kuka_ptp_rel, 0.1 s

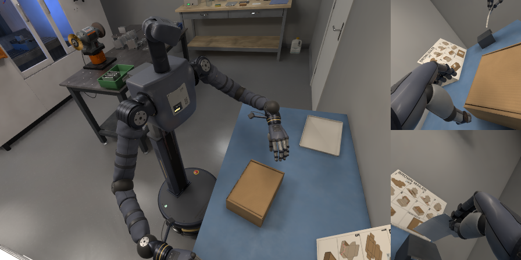R joints 2 35 17 85 123 -29 -87, 604 -450 1027, 84 20 -51, 49 12 86, 0, tips 15 41 124, 22 51 126, 4 52 125, -13 47 120, -28 49 109. L joints 27 37 -28 105 68 -51 -23, 563 119 1004, 26 -33 -91, -56 71 -42, 87, tips 15 4 124, 21 -98 126, 4 -98 125, -13 -98 122, -27 -95 107. Torso joints 781. Base. Camera 748 -549 1783, -52 52 -67, 77 62 -12

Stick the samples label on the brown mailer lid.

R: PTP_REL {A1 -1.23, A2 3.56, A3 -4.40, A4 3.73, A5 -1.61, A6 5.11, A7 4.94}
L: PTP_REL {A1 0.01, A2 -0.05, A3 -0.05, A4 -0.03, A5 -0.07, A6 0.01, A7 0.01}
L: GRIP(86.7)
